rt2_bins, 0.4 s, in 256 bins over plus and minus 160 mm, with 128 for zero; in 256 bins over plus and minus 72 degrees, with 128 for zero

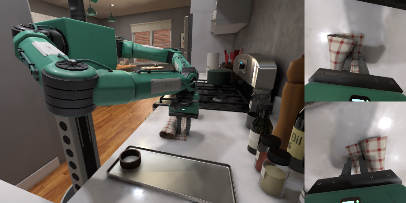R 599 -67 13, 1 2 -100, -100 -2 -1, 23. L 580 108 14, 0 1 -100, 100 2 0, 22. Base. Camera 704 -613 320, -38 87 -30, 92 39 -4

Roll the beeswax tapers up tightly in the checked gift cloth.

0 122 128 128 129 128 128 232 122 128 128 128 128 128 238 128 128 128
